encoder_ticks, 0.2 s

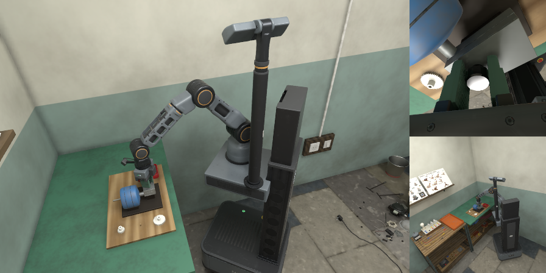R joints -51 34 94 0 53 -143, 370 385 110, 0 0 -100, 24 -97 0, 25. Torso joints 488. Base. Camera -269 1034 931, 38 -74 -56, -91 -42 -6
1465,2431,3112,2047,2646,423,25,488,0,0,2048

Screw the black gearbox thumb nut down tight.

1466,2432,3112,2053,2647,726,0,488,0,0,2048
